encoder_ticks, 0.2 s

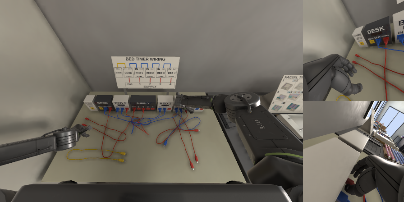R joints 74 27 -118 70 51 -76 156, 581 -269 61, 25 1 -97, 5 -100 0, 27, tips 13 20 104, 18 60 105, 4 59 105, -10 59 102, -23 61 91. L joints 82 87 -128 131 13 -65 124, 360 380 133, 10 -10 -99, -71 -71 0, 28, tips 13 -19 104, 17 -60 105, 3 -59 105, -11 -60 102, -23 -62 91. Torso joints 839. Base. Head 0 50. Camera 130 1 704, 64 0 -77, 0 -100 0
2892,2355,707,2846,2630,1186,3827,27,13,20,104,18,60,105,4,59,105,-10,59,102,-23,61,91,2982,3041,595,3542,2195,1314,3454,28,13,-19,104,17,-60,105,3,-59,105,-11,-60,102,-23,-62,91,839,0,0,2048,2049,2621

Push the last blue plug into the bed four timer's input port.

2943,2413,681,2994,2583,1188,3796,26,13,20,104,18,59,105,4,59,106,-11,59,102,-24,60,92,2981,3040,594,3541,2193,1314,3456,27,13,-19,104,17,-60,105,3,-59,105,-11,-60,102,-23,-62,91,839,0,0,2048,2048,2621
